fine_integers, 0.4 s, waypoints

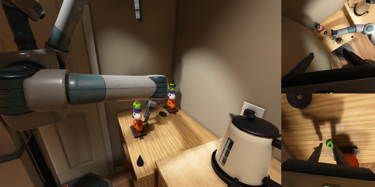R 594 77 41, -27 12 -96, -38 -93 -1, 48. L 612 180 713, 6 -3 -100, -48 -88 0, 128. Base. Camera 253 -659 577, 36 85 -38, 92 -40 -3
59392,7694,4133,-29902,5818,4489,4805,61233,17955,71319,30263,-7714,1065,12800,0,0,0

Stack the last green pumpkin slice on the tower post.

59749,10554,4633,-31135,-5044,3065,4805,61232,18039,71307,30304,-7617,977,12800,-38,16,-1
